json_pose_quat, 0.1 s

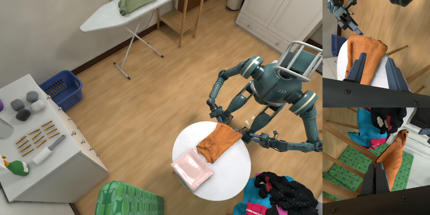R 391 -97 682, 35 91 -21, -49 37 79, 2. L 368 140 796, 3 -74 -67, -2 67 -74, 38. Base. Camera 1215 -14 2134, -34 -33 -88, -73 68 2
{"right": {"position": [0.391, -0.097, 0.682], "rotation": [0.301, -0.106, 0.771, 0.552], "gripper": 0.002}, "left": {"position": [0.368, 0.140, 0.796], "rotation": [0.010, -0.017, 0.914, -0.405], "gripper": 0.038}, "base": [0.000, 0.000, 0.000]}

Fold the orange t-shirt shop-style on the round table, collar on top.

{"right": {"position": [0.387, -0.100, 0.687], "rotation": [0.296, -0.103, 0.786, 0.533], "gripper": 0.000}}
